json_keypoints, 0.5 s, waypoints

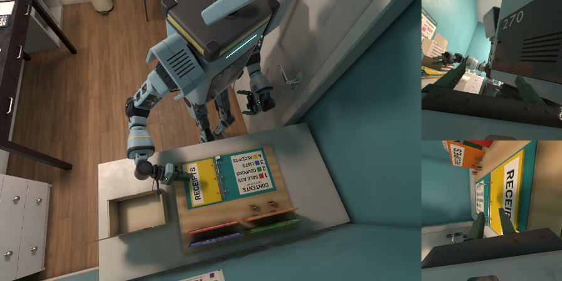R 270 -444 895, 69 60 -41, -5 -53 -85, 32. L 170 34 920, -41 -77 50, -84 53 13, 110. Base. Camera 445 -497 1795, -25 27 -93, 70 72 2
{"right": {"points": [187.0, -515.6, 944.6, 270.9, -430.4, 917.0, 268.1, -457.5, 873.2]}, "left": {"points": [218.9, 125.7, 860.3, 115.5, 68.5, 928.8, 224.2, -0.8, 911.4]}, "base": [0.0, 0.0, 0.000]}

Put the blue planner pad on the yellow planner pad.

{"right": {"points": [312.1, -500.3, 1036.3, 361.4, -411.5, 967.5, 372.1, -453.7, 939.9]}, "left": {"points": [219.1, 125.5, 860.3, 115.8, 68.3, 928.7, 224.4, -0.9, 911.3]}}
